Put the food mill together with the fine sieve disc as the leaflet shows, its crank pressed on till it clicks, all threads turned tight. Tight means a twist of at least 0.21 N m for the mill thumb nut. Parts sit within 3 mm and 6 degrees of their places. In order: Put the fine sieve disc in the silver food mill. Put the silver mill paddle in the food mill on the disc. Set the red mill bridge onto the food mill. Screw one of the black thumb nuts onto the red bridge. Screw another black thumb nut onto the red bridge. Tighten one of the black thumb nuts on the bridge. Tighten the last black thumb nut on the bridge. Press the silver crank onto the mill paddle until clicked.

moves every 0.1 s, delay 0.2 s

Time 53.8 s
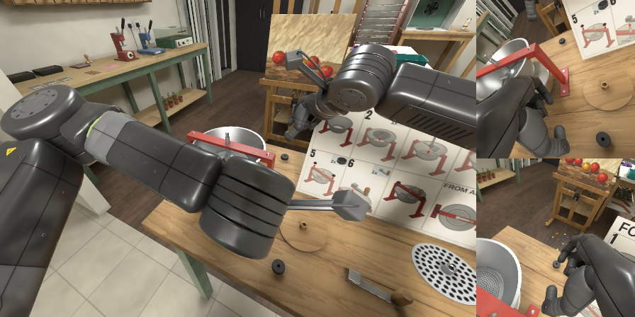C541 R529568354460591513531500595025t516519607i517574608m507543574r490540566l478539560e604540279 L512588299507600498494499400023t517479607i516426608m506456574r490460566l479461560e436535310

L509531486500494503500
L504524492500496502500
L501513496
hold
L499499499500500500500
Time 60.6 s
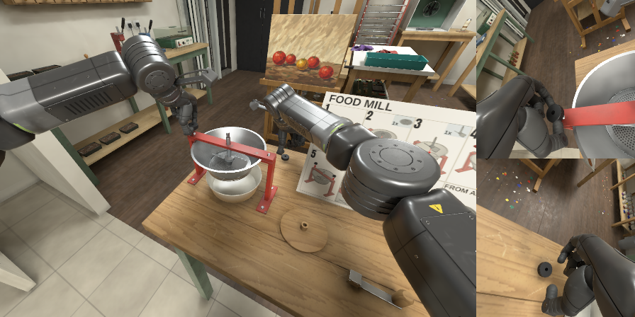C541 R539606381498598479566517573023t516520607i517573608m507543574r490540566l478539560e552553298 L464571364500600500496500400011t517472606i517436608m506455563r490458556l478458551e398537295

hold
hold
R501499498 L499499499
L499500499
L499502499
L500503499t500494498i502509495r500499499
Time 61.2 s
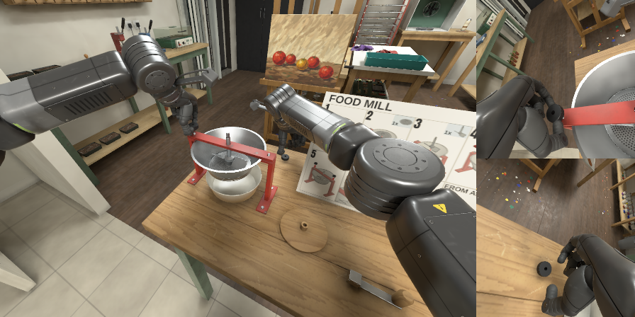C541 R540606380498598479566517573023t516520607i517573608m507543574r490540566l478539560e553553298 L464571364500600500496500400011t517472606i517436608m506455563r490458556l478458551e398537295

L501504499
L501503498
L501503498
L500503499
L501502499
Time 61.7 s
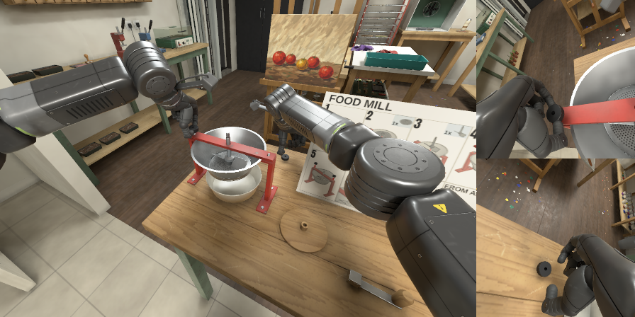C541 R540606380498598479566517573023t516520607i517573608m507543574r490540566l478539560e554553298 L464574363500600500496500400011t517472607i518436607m506455563r490457556l478458550e398538295

L501497498
hold
hold
hold
hold
hold
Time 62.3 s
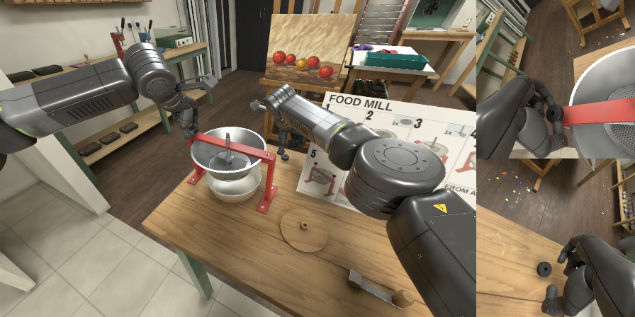C541 R540606380498598479566517573023t516520607i517573608m507543574r490540566l478539560e554553297 L464574363500600500496500400011t517472607i518436607m506455563r490457556l478458550e398538295

R502503499506500499500
R503508499512500499500
R505513499515500499500
R503517500514499499500t500501500i500497500
R501520500509499500500t501504500i501495500
R501519499504500500500i501495500
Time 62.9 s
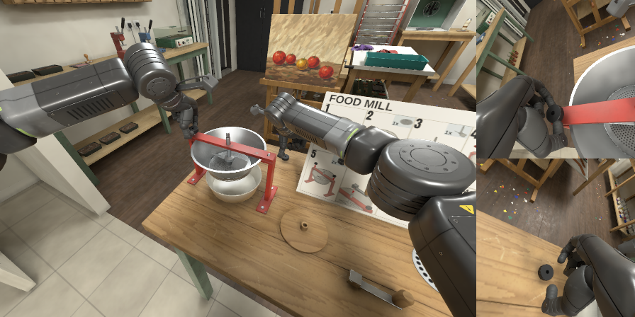C541 R540609381499599489566509574023t516520607i517573608m507543574r490540566l478539560e565554297 L464574363500600500496500400011t517472607i518436607m506455563r490457556l478458550e398538295

R502512499t501504500i501495500
Rt500503500i500495500
Ri500495500
R500498498t500503500i500495500
Rt500500499i500498499
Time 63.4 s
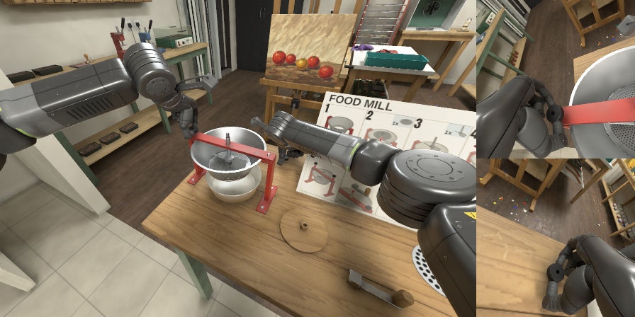C541 R541617382500600500566500575015t517525607i518566608m507543574r490540566l478539560e568558296 L464574363500600500496500400011t517472607i518436608m506455563r490457556l478458550e397538295

Rt500503498i501496498m500500498r500500498l501500498
Rt500507497i501494496m500500497r500500497
Rm500500497r500500497l501501497
Rt501507498i502491497m500500497r500500497
Rm500500497r500500497l501500498
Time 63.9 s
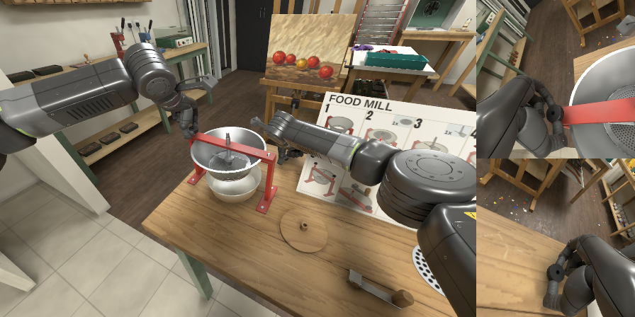C541 R541617382500600500566500575012t517527606i518564608m507543572r490540564l479539558e568558296 L464574363500600500496500400011t517472607i518436608m506455563r490457556l478458550e397538295

Rm500500497r500500497l500500498
Ri501491496m500500497r500500497l500500498
hold
R501498499m500500497r500501497l500501498
hold
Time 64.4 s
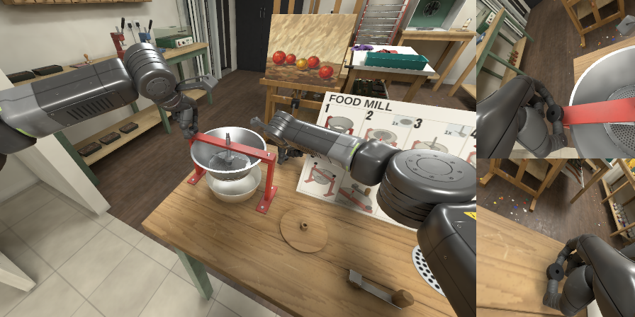C541 R541617382500600500566500575011t518528607i518564608m507543567r490540560l479540555e568558296 L464574363500600500496500400011t517472607i518436608m506455563r490457556l478458550e397538295

hold
Rm500501498r500501498l500501498
hold
hold
R501489500500498500500t499506497r499502499
R500478501500495500500
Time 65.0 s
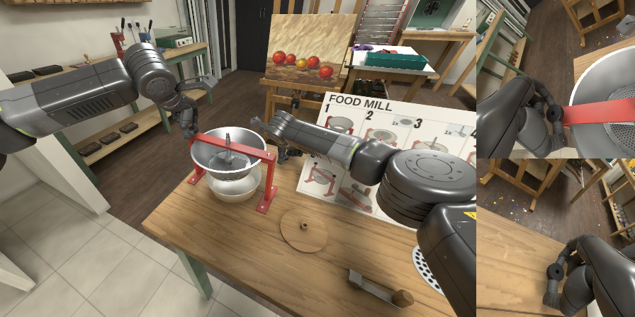C541 R541617382500600500566500575011t518528607i518564608m507544563r490542556l478542551e568558296 L464574363500600500496500400011t517472607i518436608m506455563r490457556l478458550e397538295

R499469502500489500500
R496467502500485500500e508482497
R494464497500482500500
R491462491500481501500
R490464485500480501500
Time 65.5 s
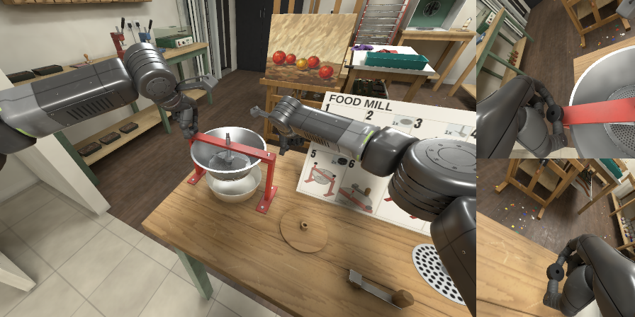C541 R539605383500600500553500585011t518528607i518564608m507545563r490543555l478542551e571553296 L464574363500600500496500400011t517472607i518436607m506455563r490457556l478458550e397538295

R489467481501480500500 Lt501494497i501509497
R487470477500481500500
R487471474500480500500e520486490
R487474472500480501500e520488490
R487476471500481501500e518489490
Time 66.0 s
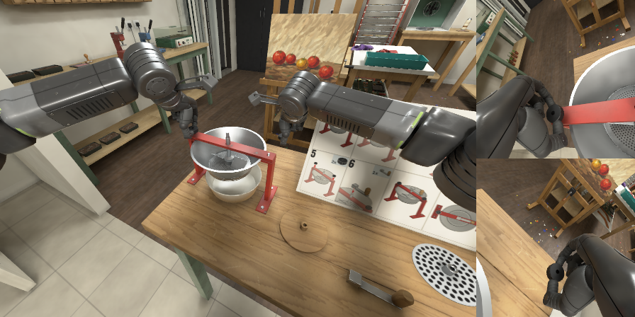C541 R533588375500600500521500598011t518528607i518564608m507545563r490543555l478542551e581544292 L464574363500600500496500400011t517471607i518436608m506455563r490457556l478458550e397538295

R486479470499481500500
R486478469500480500500
R486481468500480500500
R486480467500481501500
R486482467499481500500
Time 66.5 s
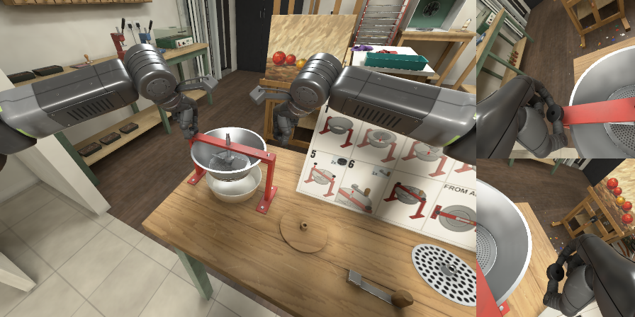C541 R526578361500600501486499599011t518528607i518564608m507545563r490543555l478542551e591539287 L464574364500600500496500400011t517471607i517436608m506455563r490457556l478458550e397538295

R486485466499481500500
R487489468500482500500e509498494
R488493471500484501500e508500495
R491498477499487501500e506503497
R493502483499490500500e503503499
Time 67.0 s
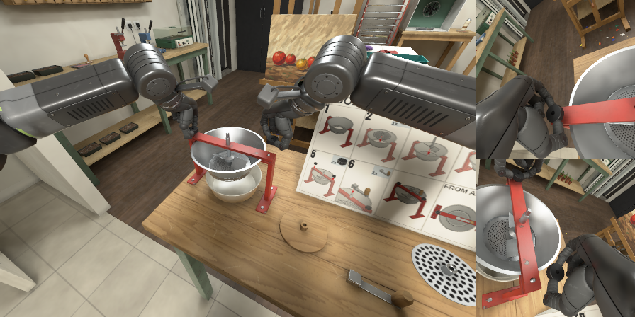C541 R519570344500600501455499589011t518528607i518564608m507545563r490543555l478542551e597537283 L464574364500600500496500400011t517471607i517436608m506455563r490457556l478458550e397538295

R497502491500494500500
hold
hold
hold
hold
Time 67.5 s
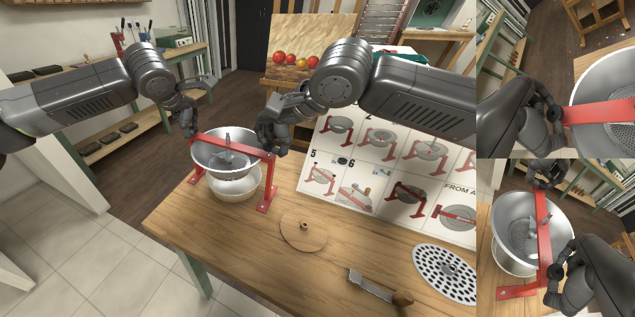C541 R516571339500600500444499583011t518528607i518564608m507545563r490543555l478542551e599538282 L464574364500600500496500400011t517471607i517436608m506455563r490457556l478458550e397538295

hold
R501500499
R502501499
R502503499
R501503499
R500504499
R500503498
R501504498
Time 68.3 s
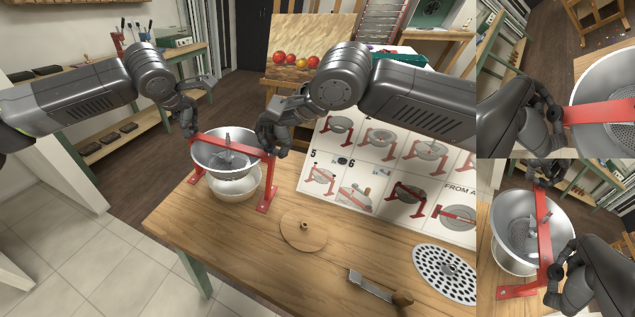C541 R517572339500600500444500583011t518528607i518564608m507545563r490543555l478542551e599538282 L464574364500600500496500400011t517471607i517436608m506455563r490457556l478458550e397538295

R501503498
hold
R501499499
hold
R501499498
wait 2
